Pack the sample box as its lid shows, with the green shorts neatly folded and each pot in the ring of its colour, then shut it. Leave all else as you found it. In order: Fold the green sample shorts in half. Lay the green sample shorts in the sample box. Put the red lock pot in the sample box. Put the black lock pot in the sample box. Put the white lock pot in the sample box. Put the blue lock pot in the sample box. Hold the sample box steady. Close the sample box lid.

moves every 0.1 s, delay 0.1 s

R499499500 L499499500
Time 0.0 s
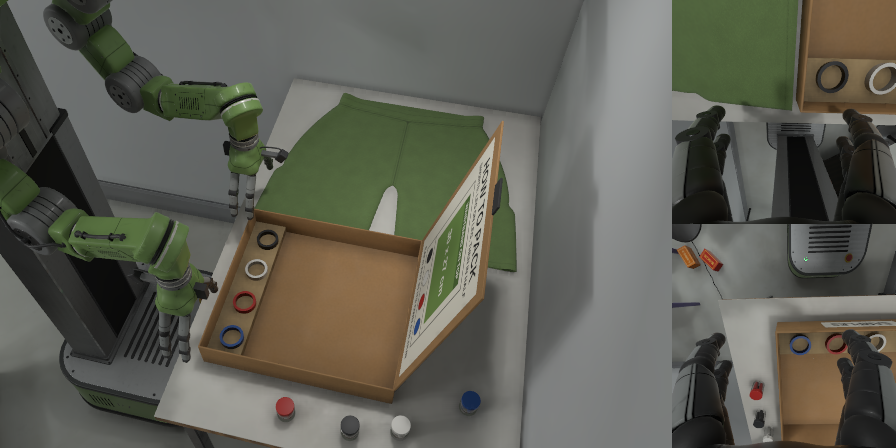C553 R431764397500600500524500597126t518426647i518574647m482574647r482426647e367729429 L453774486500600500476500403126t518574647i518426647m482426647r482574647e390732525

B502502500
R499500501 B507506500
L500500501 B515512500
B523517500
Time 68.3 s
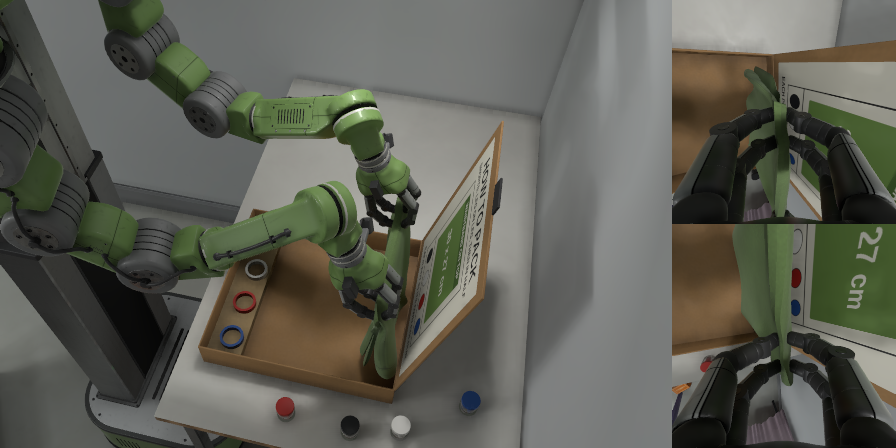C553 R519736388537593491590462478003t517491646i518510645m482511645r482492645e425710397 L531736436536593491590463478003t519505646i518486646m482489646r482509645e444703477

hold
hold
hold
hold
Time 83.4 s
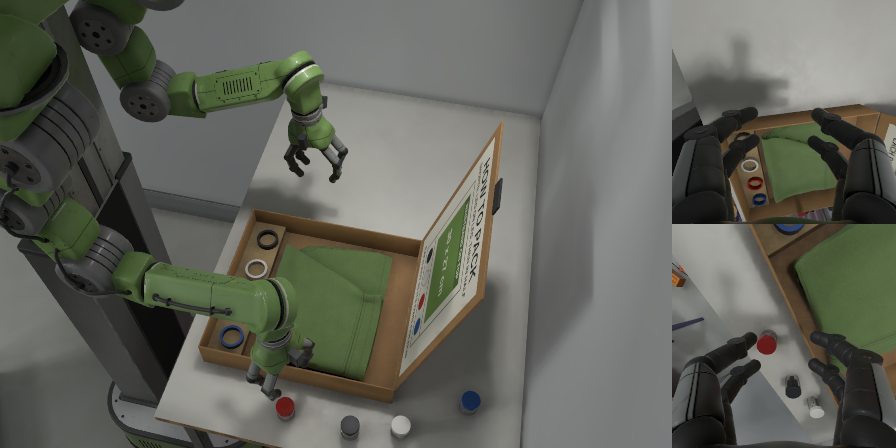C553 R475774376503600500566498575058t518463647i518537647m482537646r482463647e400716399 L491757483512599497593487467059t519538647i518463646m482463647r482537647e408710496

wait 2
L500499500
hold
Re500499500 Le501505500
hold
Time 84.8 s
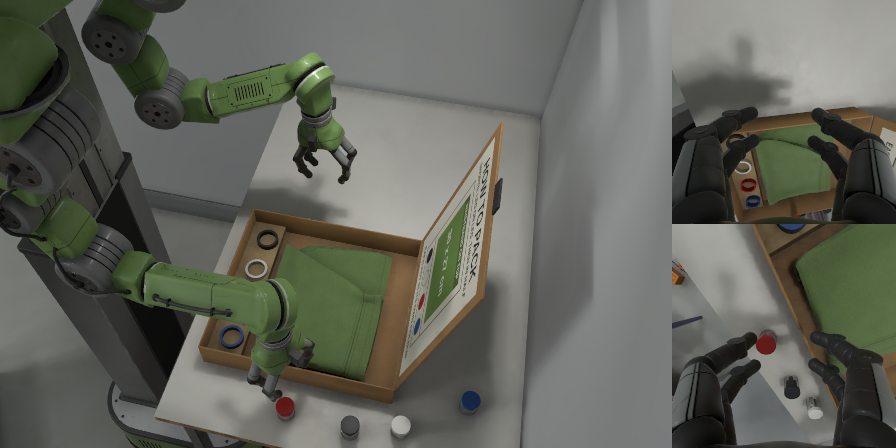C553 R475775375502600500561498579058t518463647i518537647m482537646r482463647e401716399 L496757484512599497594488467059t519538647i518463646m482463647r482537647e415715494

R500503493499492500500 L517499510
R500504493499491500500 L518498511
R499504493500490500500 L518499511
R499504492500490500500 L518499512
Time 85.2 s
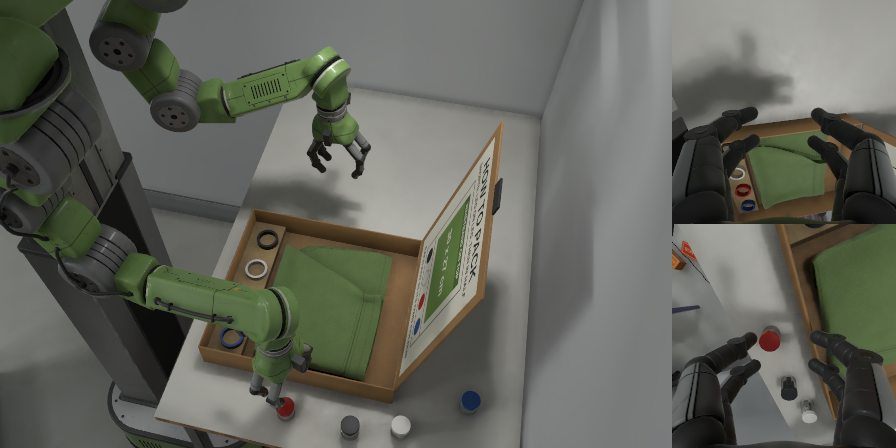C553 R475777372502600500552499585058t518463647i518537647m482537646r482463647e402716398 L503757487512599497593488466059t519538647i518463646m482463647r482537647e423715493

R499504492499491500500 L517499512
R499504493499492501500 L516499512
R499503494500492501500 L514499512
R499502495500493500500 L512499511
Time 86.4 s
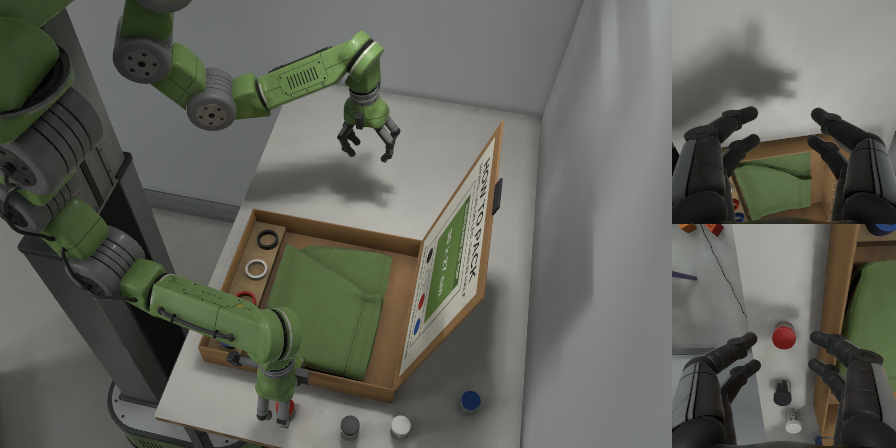C553 R475781365500600500524500597058t518463647i518537647m482537646r482463647e405716397 L520757499512599497593488466059t519538647i518463646m482463647r482537647e438715494

hold
R499502500t500505500i500495500m500495500r500505500
R500505501
R500507501t500505500i500495500m500495500r500505500
R500508501t500505500i500495500m500495500r500505500
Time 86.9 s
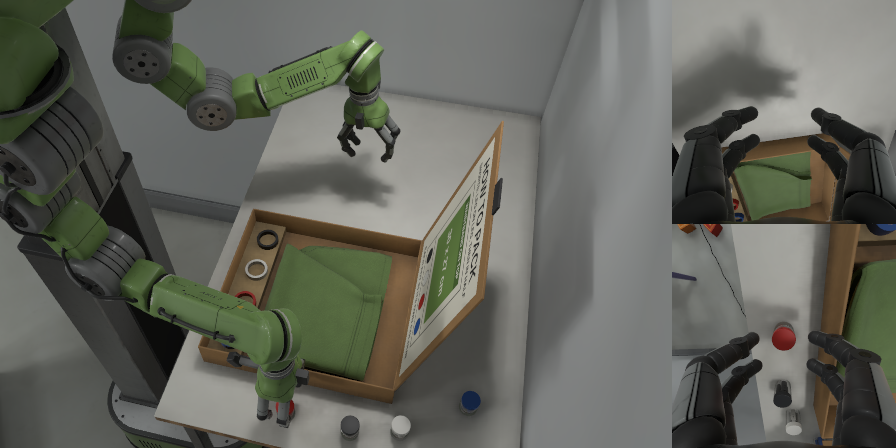C553 R475782365500600500525500597052t518466647i518534647m482534646r482466647e405716397 L520757499512599497593488466059t519538647i518463646m482463647r482537647e438715494

R500509500t500507498i500490498m500490498r500510498
R500511500t500502500i500498500m500498500r500502500
R499513501
R499512500m500502501
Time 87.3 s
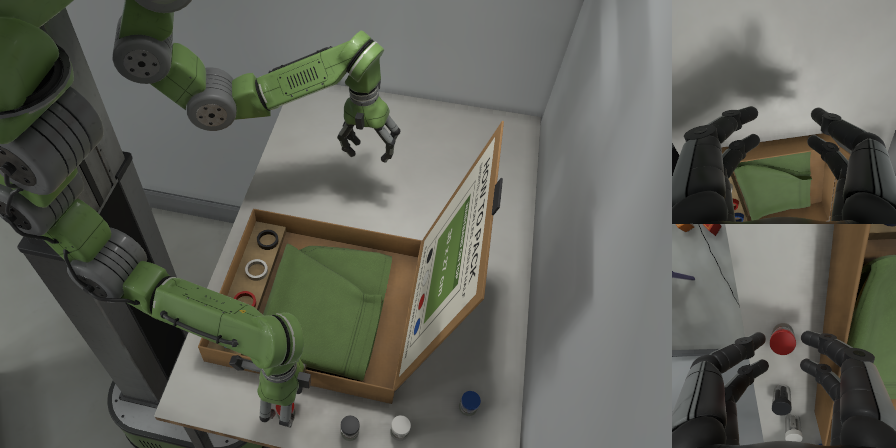C553 R475786365500600500525500597038t518472646i518527646m482527646r482473646e406717397 L520757499512599497593488466059t519538647i518463646m482463647r482537647e438715494

R499510500i500501500r500499500
R499509500
R499508500
R499505500
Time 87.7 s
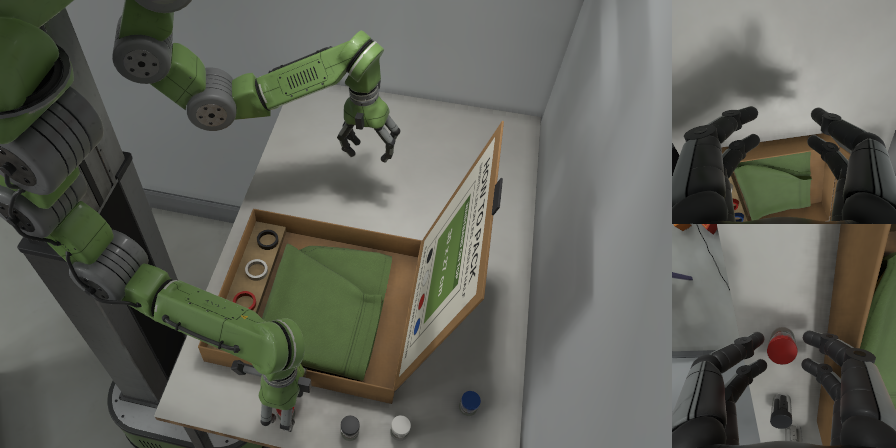C553 R475791365500600500525500597042t518471647i518529646m482529647r482471646e406718397 L520757499512599497593488466059t519538647i518463646m482463647r482537647e438715494

hold
R499500500
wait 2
Rt500505500i500495500m500495500r500505500
hold
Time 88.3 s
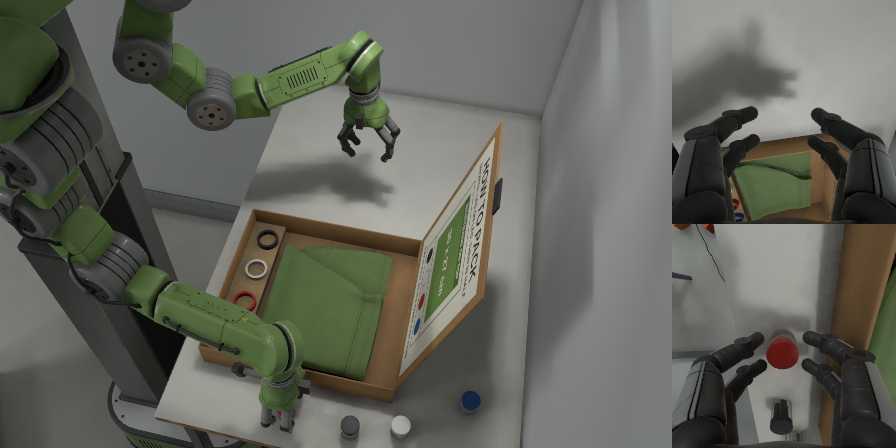C553 R475793365500600500525500597042t518471647i518529646m482529647r482471646e406718397 L520757499512599497593488466059t519538647i518463646m482463647r482537647e438715494

Rt500505500m500495500
Rt500505500i500495500m500495500r500505500
Rt500505500m500495500
Rt500505500i500495500m500495500r500504500
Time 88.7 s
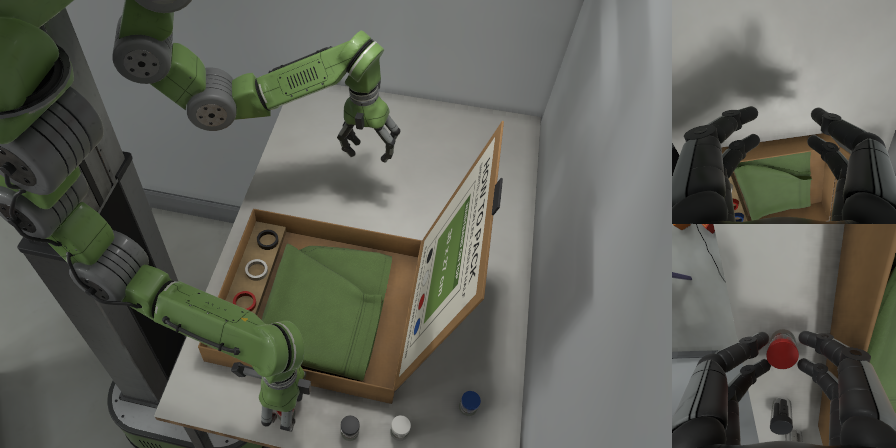C553 R475793365500600500525500597032t518476647i518524646m482524647r482476646e406718397 L520757499512599497593488466059t519538647i518463646m482463647r482537647e438715494

Rt500505500i500496500m500495500r500504500
Rt500505500i500496500m500495500r500504500
Rt500505500i500496500m500495500r500504500
Rt500503500i500496500m500498500r500504500
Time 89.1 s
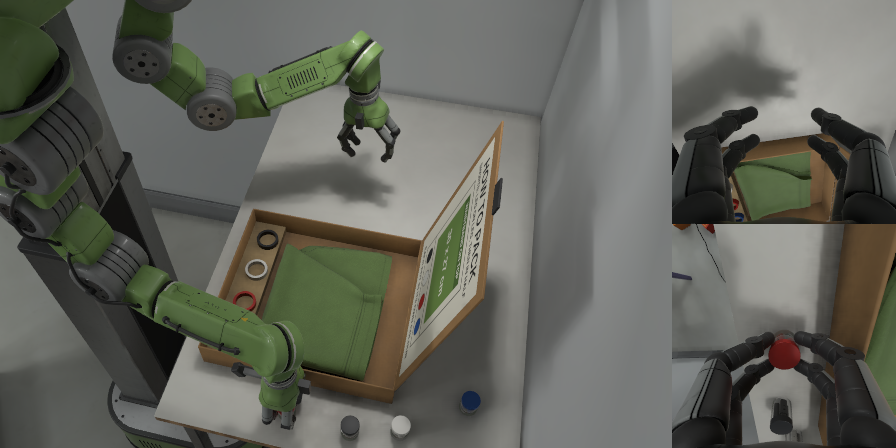C553 R475793365500600500525500597019t518483647i518519646m482517647r482481646e406718397 L520757499512599497593488466059t519538647i518463646m482463647r482537647e438715494

Rt500500499i500495500m500501500r500504500
Ri500501500r500505500
Rt500505498i500496498m500494498r500503498
Rt500510497i500490496m500487495r500508496
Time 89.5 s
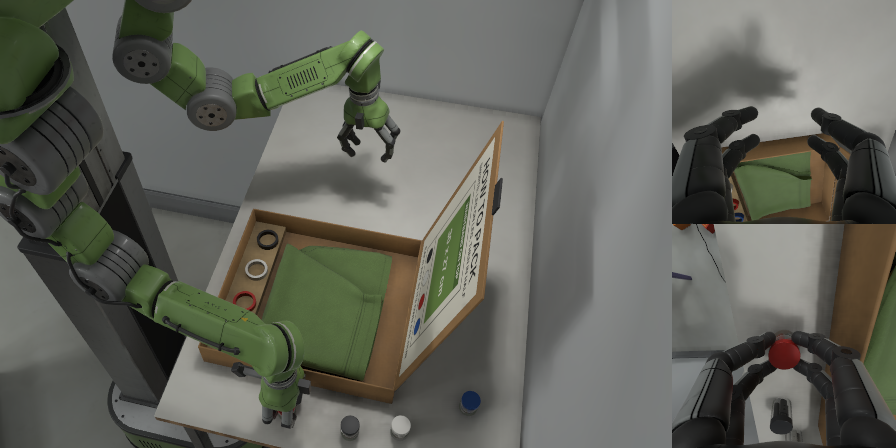C553 R475793365500600500525500597017t518484647i518517647m482518647r482484647e406718397 L520757499512599497593488466059t519538647i518463646m482463647r482537647e438715494

Rt500510497i500487495m500485495r500510496
hold
Rm500488496
Ri500489496m500489496
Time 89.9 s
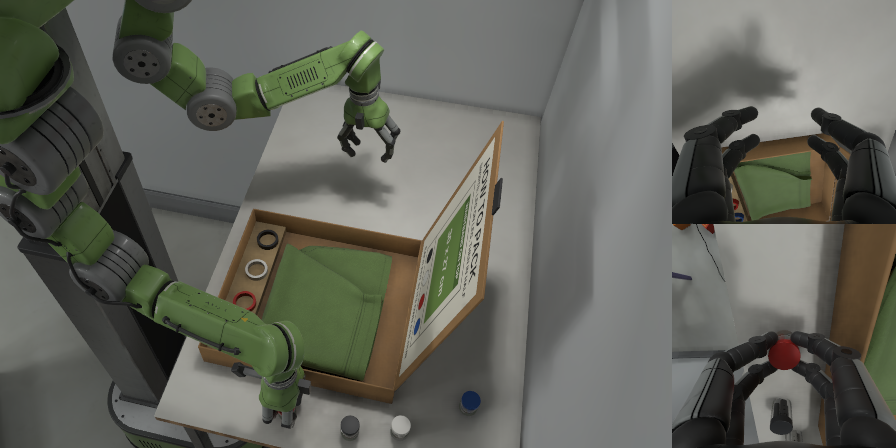C553 R475793365500600500525500597013t519487646i518515646m482514646r482485646e406718397 L520757499512599497593488466059t519538647i518463646m482463647r482537647e438715494

Rr500510496
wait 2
R500493500
R500487501
R499484501
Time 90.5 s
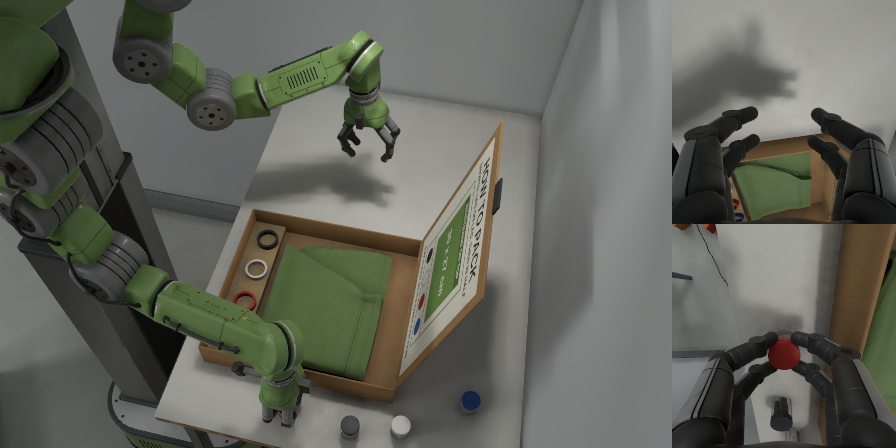C553 R476791365500600500525500597013t519487646i518515646m482514646r482485646e406718397 L520757499512599497593488466059t519538647i518463646m482463647r482537647e438715494

R498485501
R499484501
R499483501
R498482502
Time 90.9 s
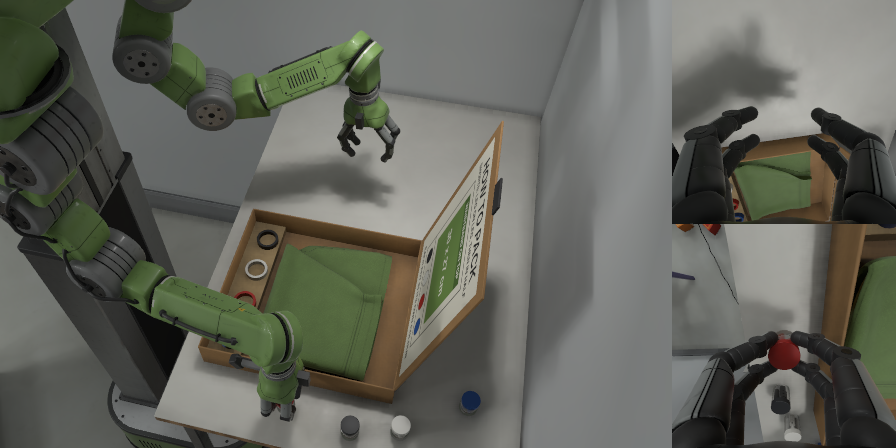C553 R475784366500600500525500597013t519487646i518515646m482514646r482485646e405717397 L520757499512599497593488466059t519538647i518463646m482463647r482537647e438715494

R498483503
R498483503
R497485504
R496488506
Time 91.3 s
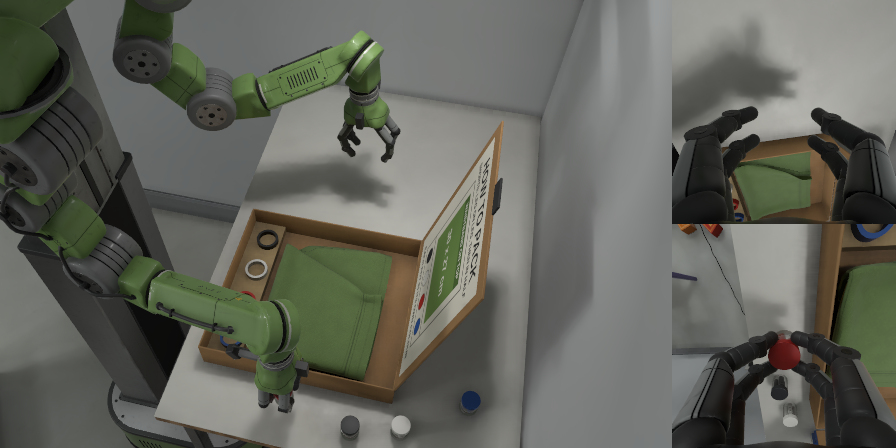C553 R475777367500600500525500597013t519487646i518515646m482514646r482485646e404715398 L520757499512599497593488466059t519538647i518463646m482463647r482537647e438715494

R495490509
R492492516
R489493523
R487494528
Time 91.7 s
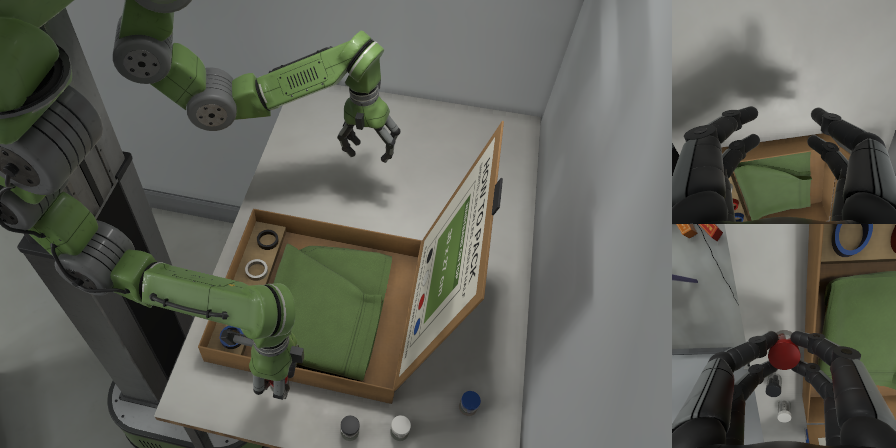C553 R473773371500600500525500597013t519487646i518515646m482514646r482485646e401714399 L520757499512599497593488466059t519538647i518463646m482463647r482537647e438715494

R486496530i501488496m501488496r501511496
R486498530
R486500529t499509497i501486495m501486495r501513495
R486501529t499510496i501485494m501485494r501514494
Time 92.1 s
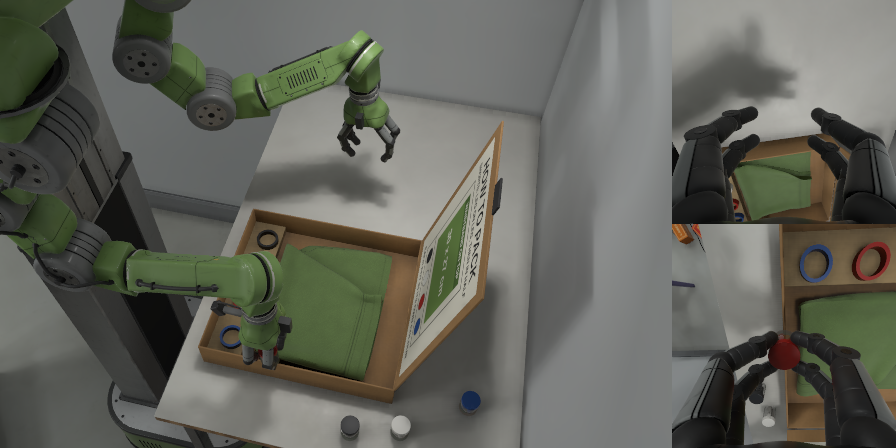C553 R468771384500600499525501597012t519487646i518515646m482514646r482486646e392713400 L520757499512599497593488466059t519538647i518463646m482463647r482537647e438715494

R486501529t499509497i501487495m501487495r501513495
R487501529t499508497i501489496m501489496r501511496
R487501529t499509496i501487494m501487494r501512495
R488501527t499511496i501485494m501485494r501514494
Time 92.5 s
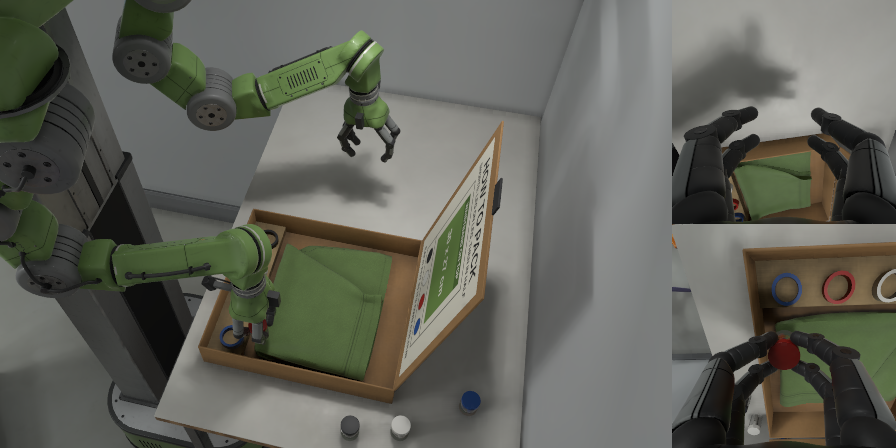C553 R462772397500600499525501597012t519486646i518515646m482514646r482486646e385713396 L520757499512599497593488466059t519538647i518463646m482463647r482537647e438715494

R488502525i501484494r501515494
R489502523t499509496i501487495m501487495r501513495
R490502521t499508497i501489496m501489496r501511496
R491502519t499509496i501487495m501487495r501512495
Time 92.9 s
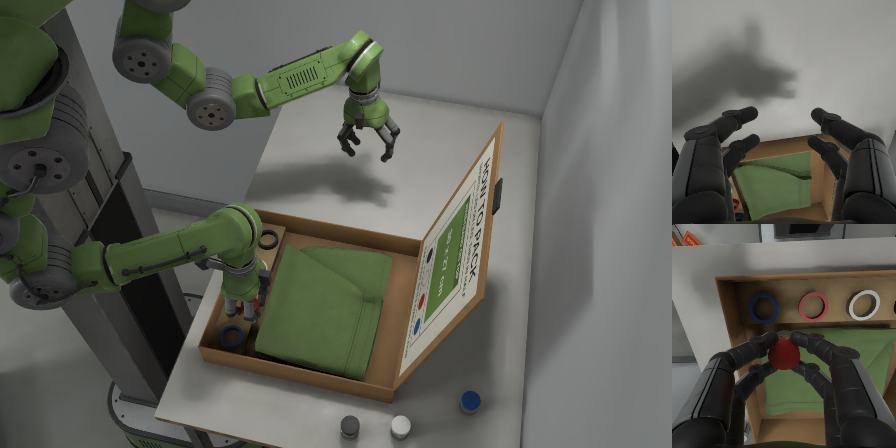C553 R457772409500600499525501597012t519487646i518515646m482514646r482486646e382713391 L520757499512599497593488466059t519538647i518463646m482463647r482537647e438715494

R492502517t499507497i501490496m501489496r501510496
R493504515i501489496m501489496r501510496
R494507513i501489496m501489496r501510496
R495509511i501490496m501489496r501510496
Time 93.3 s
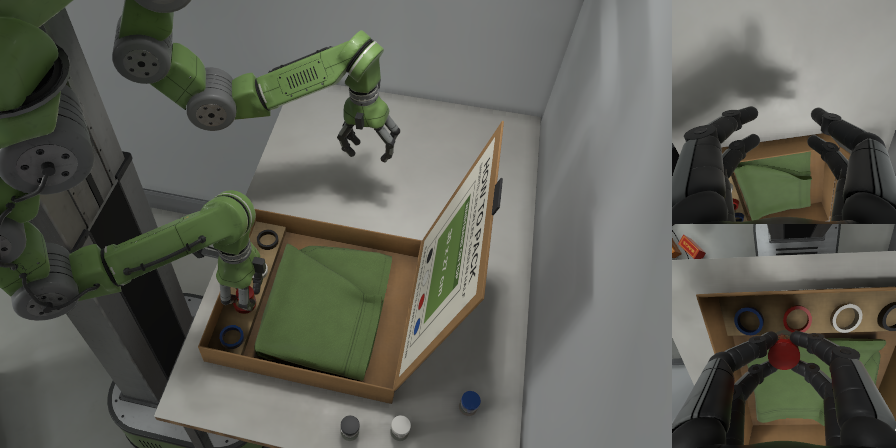C553 R454774416500600500525500597012t519486646i518515646m482514646r482485646e383713387 L520757499512599497593488466059t519538647i518463646m482463647r482537647e438715494

R495510509
R495511508
R496510508
R496509507
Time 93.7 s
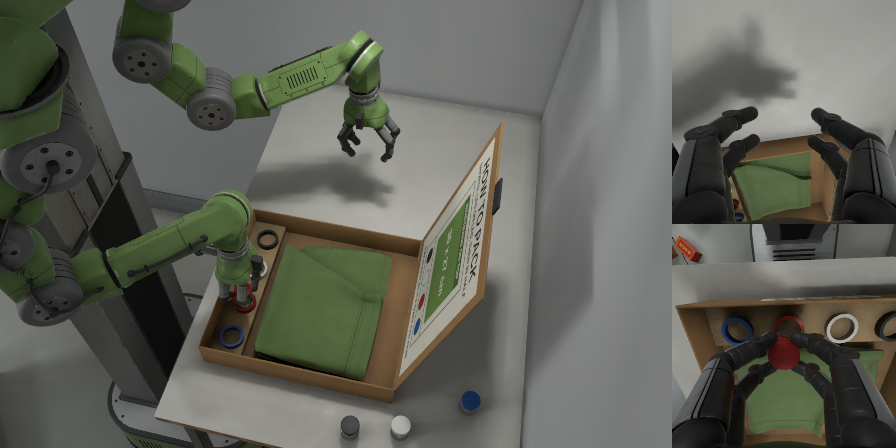C553 R452779421500600500525500597012t519486646i518515646m482514646r482485646e384715385 L520757499512599497593488466059t519538647i518463646m482463647r482537647e438715494

R497508506
R498505503
R499501501
hold
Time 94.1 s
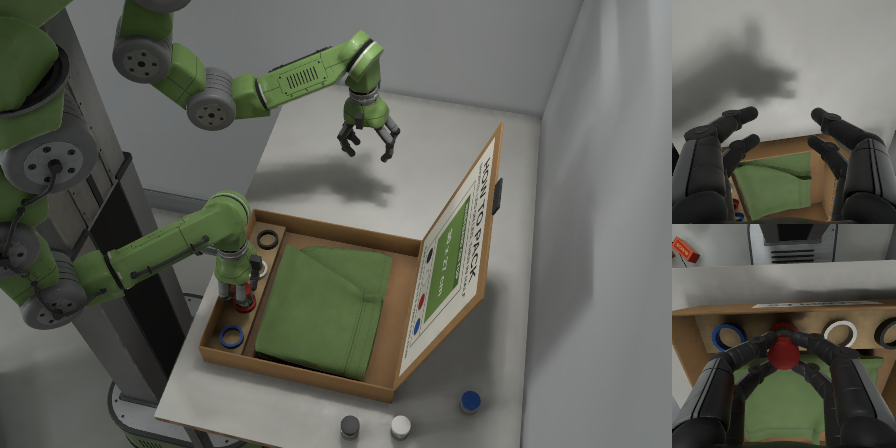C553 R451782423500600500524500597012t519486646i518515646m482514646r482485646e385715384 L520757499512599497593488466059t519538647i518463646m482463647r482537647e438715494

hold
R499501500
R499502500
R499503499
R499503499
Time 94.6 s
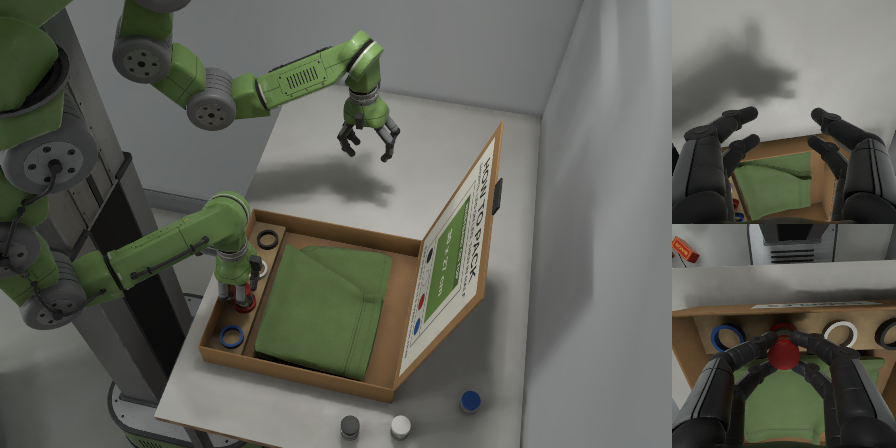C553 R451782423500600500525500597012t519486646i518515646m482514646r482485646e385715384 L520757499512599497593488466059t519538647i518463646m482463647r482537647e438715494

R499504500
R499505500
R499506500
R499506500
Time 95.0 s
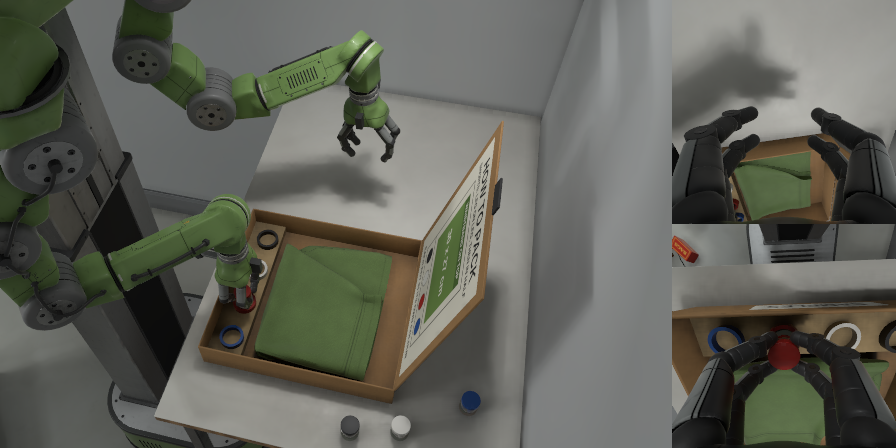C553 R451785423500600500525500597012t519486646i518515646m482514646r482485646e385716384 L520757499512599497593488466059t519538647i518463646m482463647r482537647e438715494

R499505500
R499504500i501489496m501489496r501510496
R500503500
R500502500
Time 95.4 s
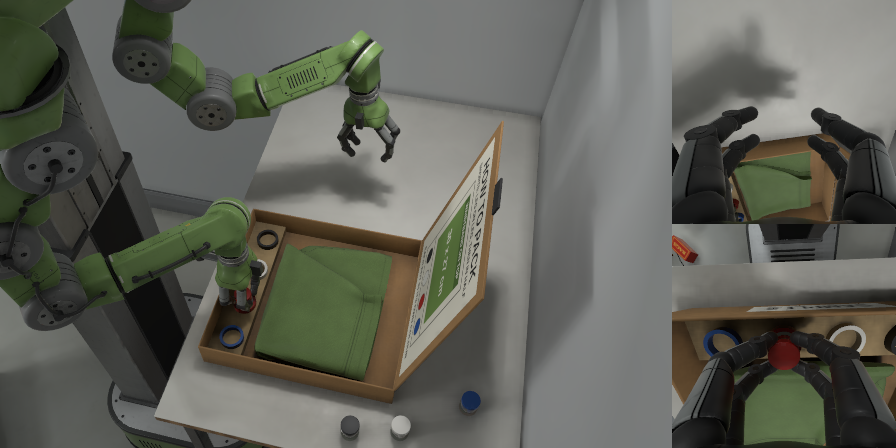C553 R451787423500600500525500597012t519486646i518515646m482514646r482485646e385716384 L520757499512599497593488466059t519538647i518463646m482463647r482537647e438715494

hold
Rt499509497i501488495m501488495r501512495
Rt499510496i501486494m501486494r501514494
Rt499511496i501484493m501484493r501515494
Ri501485494m501484494r501515494
Ri501485494m501485494r501515494
Ri501485494m501485494r501515494
Ri501485494m501484494r501515494
Rt500506498i501491497m501490497r501509497
Rt500501500i500498500m500498500r500502500
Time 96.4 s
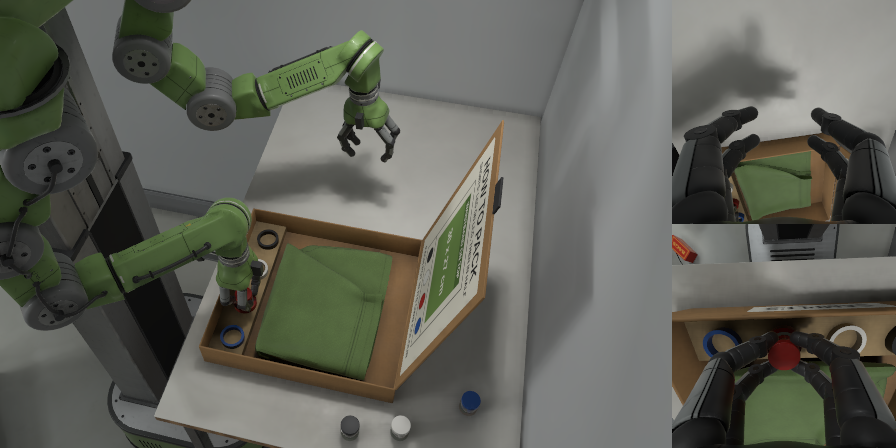C553 R451787423500600500525500597012t519487646i518515646m482514646r482486646e385716384 L520757499512599497593488466059t519538647i518463646m482463647r482537647e438715494

R499500500t500499500i500501500m500501500r500499500
Rt500499500i500501500m500501500r500499500
Rt500498499i500502499m500502499r500498499
Rt500497500i500502500m500502500r500498500
Rt499491500i500508500m500508500r500492500
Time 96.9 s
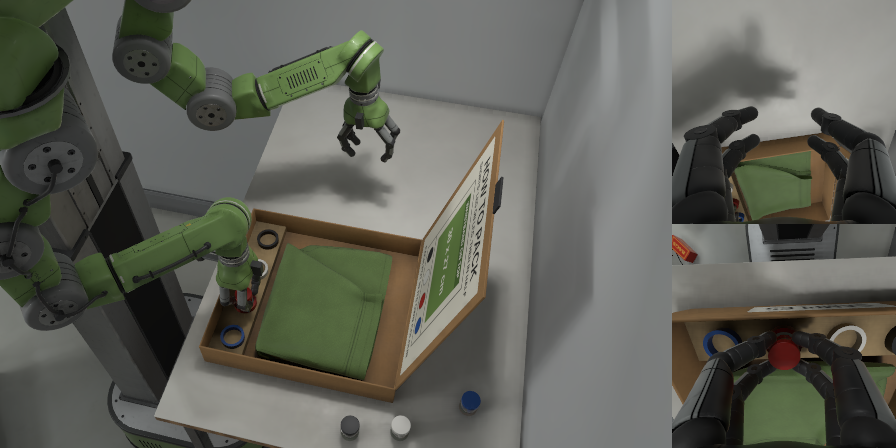C553 R451787423500600500525500597016t519485647i518517646m482516647r482484646e385716384 L520757499512599497593488466059t519538647i518463646m482463647r482537647e438715494

Rt499490500i500508500m500509500r500492500
Rt500494500i500505500m500506500r500494500
Rt500499500m500502500r500498500
R499497500
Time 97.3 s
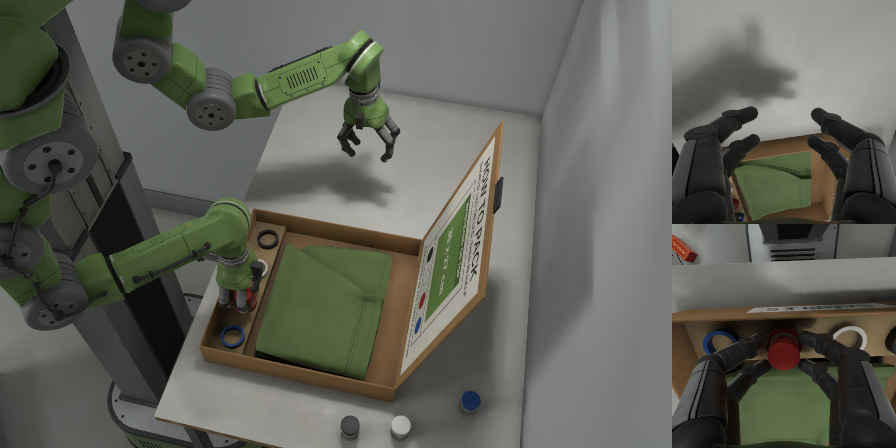C553 R451787423500600500525500597033t518475646i518524646m482524646r482476646e385716384 L520757499512599497593488466059t519538647i518463646m482463647r482537647e438715494

R499492499
R500489499
R500489500
R499489500
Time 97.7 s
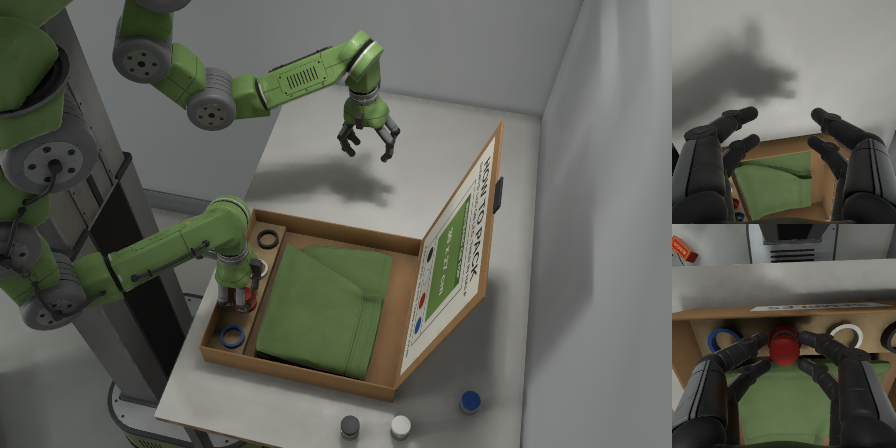C553 R451784423500600500525500597032t518476646i518524646m482524646r482476646e385716384 L520757499512599497593488466059t519538647i518463646m482463647r482537647e438715494

R499488500
R499491500
R500496500
hold
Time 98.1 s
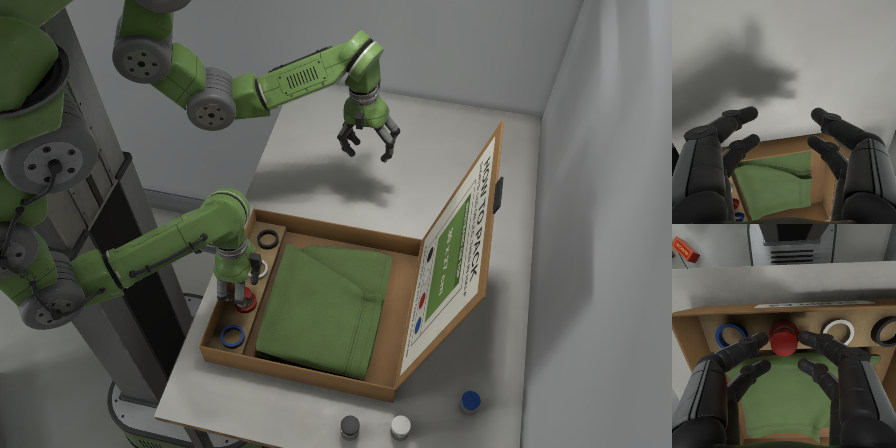C553 R451780423500600500525500597032t518476646i518524646m482524646r482476646e385715384 L520757499512599497593488466059t519538647i518463646m482463647r482537647e438715494

hold
hold
R503497494t500494500i500506500m500506500r500494500
R507494489t500492500i500508500m500508500r500492500
R509493486
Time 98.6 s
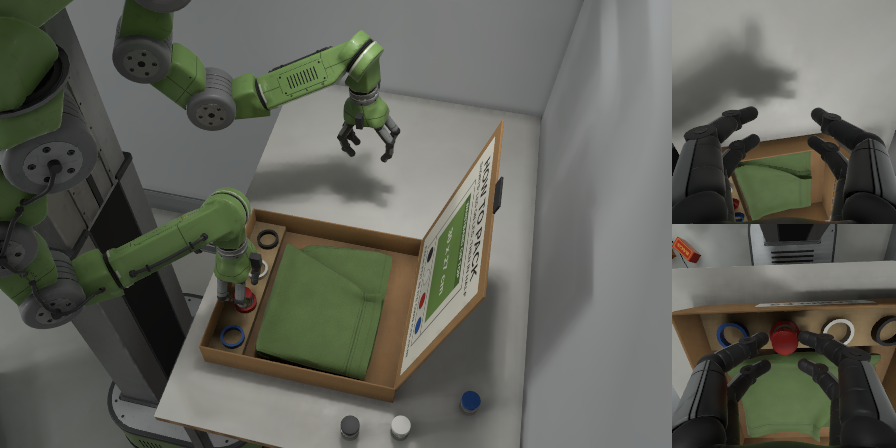C553 R452779422500600500525500597034t518475647i518525646m482525647r482475646e385715385 L520757499512599497593488466059t519538647i518463646m482463647r482537647e438715494

R510493485
R512492483m500501500
R514493481
R516495478
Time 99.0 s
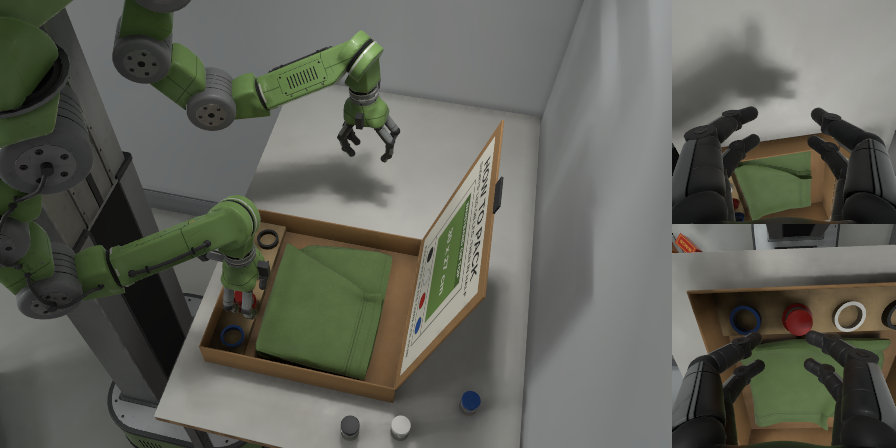C553 R457776415500600500525500597048t518468647i518532646m482532647r482468646e384714389 L520757499512599497593488466059t519538647i518463646m482463647r482537647e438715494

R518497475
R521498472
R523500469
R525500466
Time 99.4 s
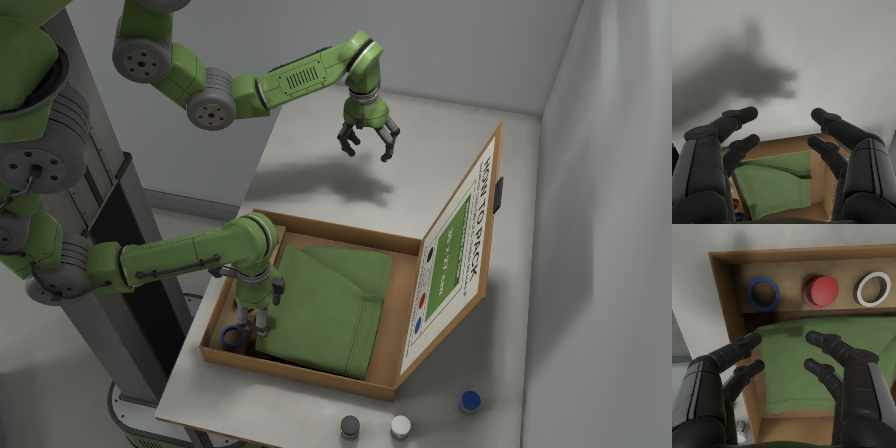C553 R465774404500600501525499597048t518468647i518532646m482532647r482468646e388715395 L520757499512599497593488466059t519538647i518463646m482463647r482537647e438715494

R526500464
R527500462
R528500462
R528500464
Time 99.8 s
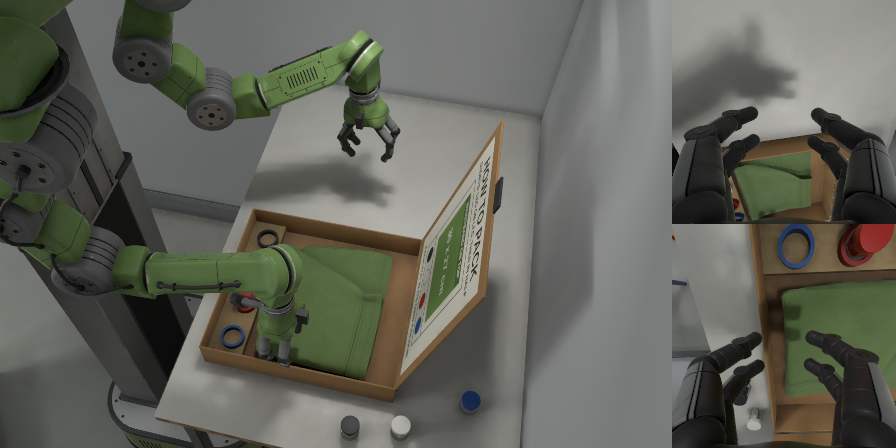C553 R474775391500600501525499597048t518468647i518532646m482532647r482468646e400716398 L520757499512599497593488466059t519538647i518463646m482463647r482537647e438715494

R528501465
R527501468
R525500471
R522502475
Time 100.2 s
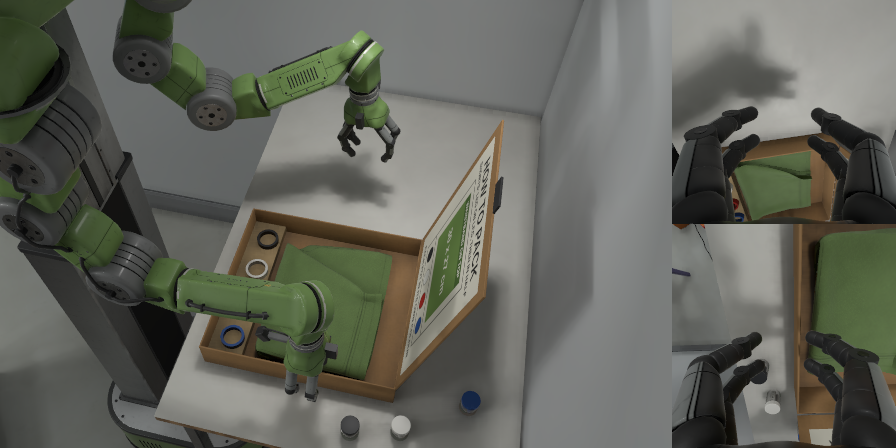C553 R487775374500600501525499597048t518468647i518532646m482532647r482468646e415716394 L520757499512599497593488466059t519538647i518463646m482463647r482537647e438715494

R521503478
R519506481
R517509484
R515510487
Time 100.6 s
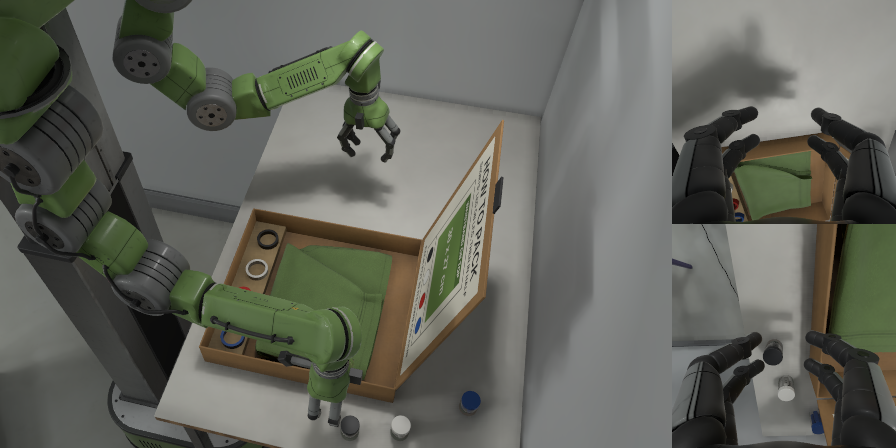C553 R498777362500600500524500597048t518468647i518532646m482532647r482468646e426715389 L520757499512599497593488466059t519538647i518463646m482463647r482537647e438715494

R513509488
R511508490
R509507491
R505504495
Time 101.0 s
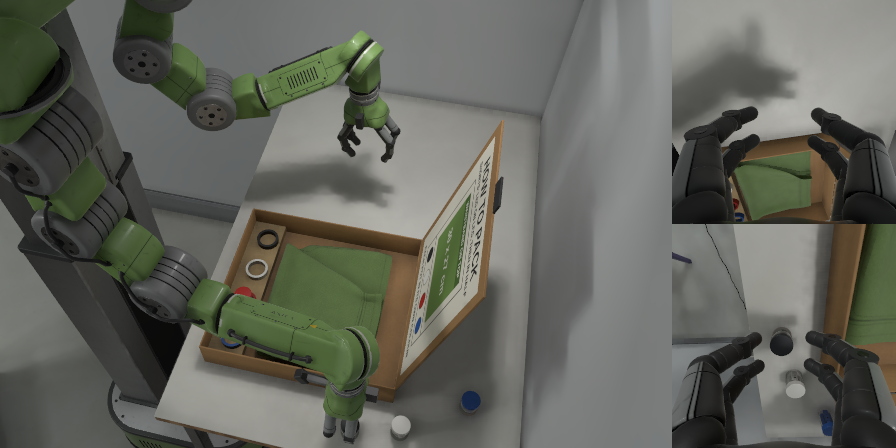C553 R504781357500600500525500597048t518468647i518532646m482532647r482468646e433714386 L520757499512599497593488466059t519538647i518463646m482463647r482537647e438715494

R501501499
hold
hold
hold
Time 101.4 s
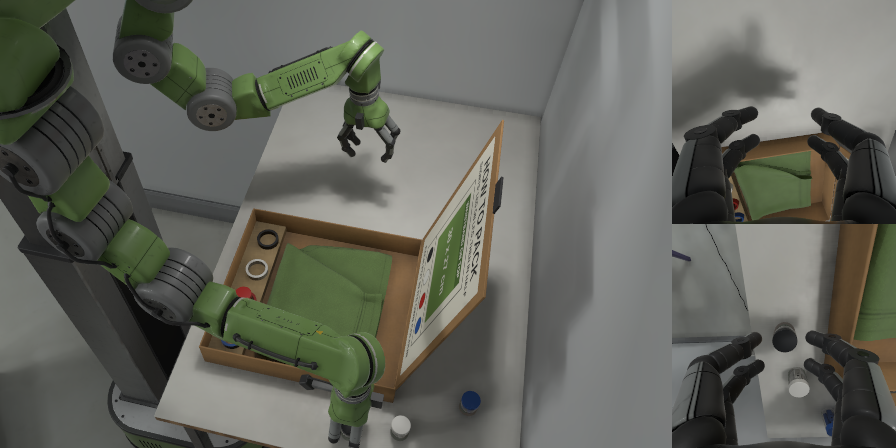C553 R506783355500600500525500597048t518468647i518532646m482532647r482468646e435714385 L520757499512599497593488466059t519538647i518463646m482463647r482537647e438715494

hold
R500501500t500505500i500496500m500495500r500504500
R499504500
R499507500i500495500
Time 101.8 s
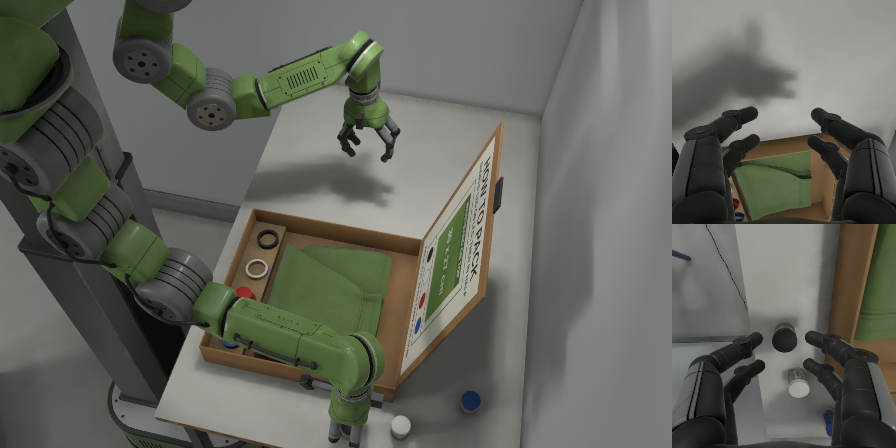C553 R506784355500600500525500597046t518469647i518532646m482531647r482468646e435714385 L520757499512599497593488466059t519538647i518463646m482463647r482537647e438715494

R499509501i500498500
R499510501t500505499i500493499m500492498r500507499
R498511501t500501500i500499500m500499500r500500501
R499510500t500505499i500494499m500493499r500506499
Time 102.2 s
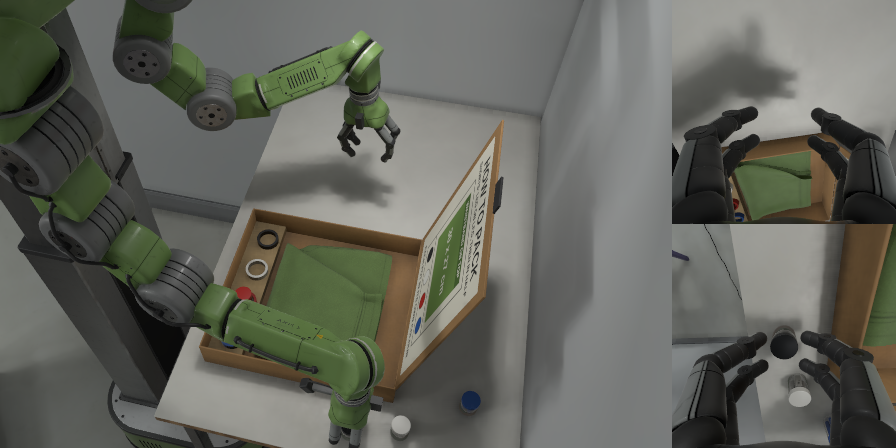C553 R506788355500600500525500597034t518475646i518525646m482524646r482474646e435715385 L520757499512599497593488466059t519538647i518463646m482463647r482537647e438715494

R499509500t500498501i500502501m500503501r500499501
R499507500
R499506500
Rt500499500
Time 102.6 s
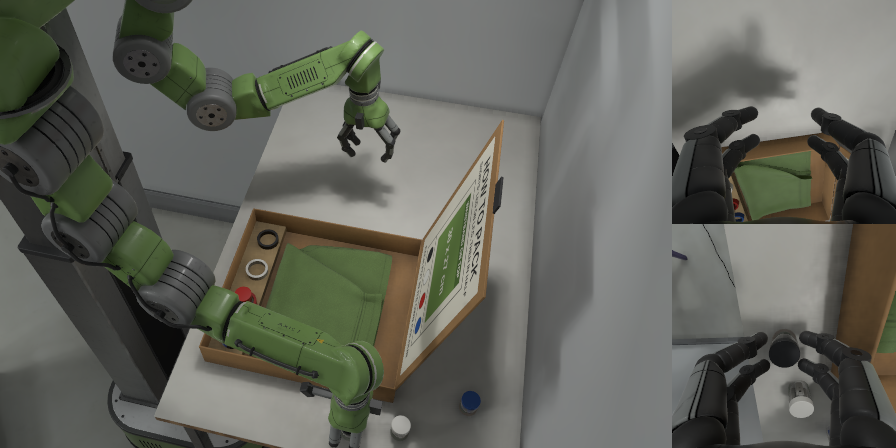C553 R506792355500600500525500597035t518474647i518526647m482525646r482474647e436715384 L520757499512599497593488466059t519538647i518463646m482463647r482537647e438715494

hold
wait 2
Rt500503500i500497500m500497500r500503500
Rt500505500i500495500m500495500r500505500
Rt500505500i500495500m500495500r500505500
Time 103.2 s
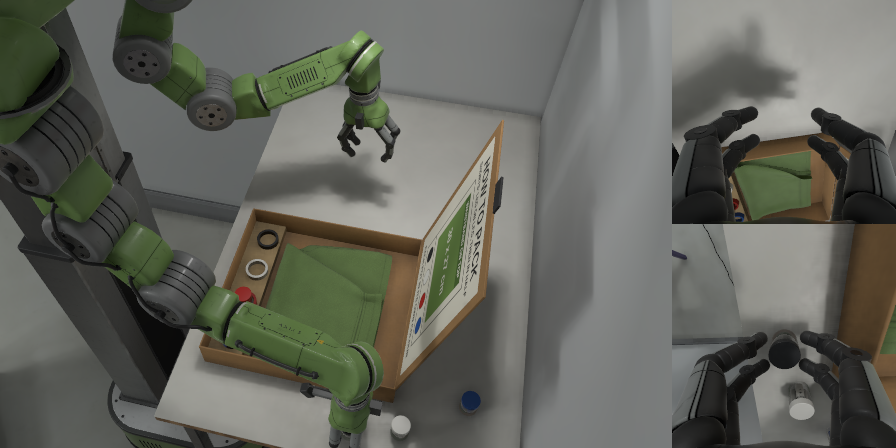C553 R506793355500600500525500597034t518475647i518525647m482525647r482475647e436715384 L520757499512599497593488466059t519538647i518463646m482463647r482537647e438715494

Rt500505500i500495500m500495500r500505500
Rt500505500i500495500m500495500r500505500
Rt500505500i500495500m500495500r500505500
Rt500505500i500495500m500495500r500505500
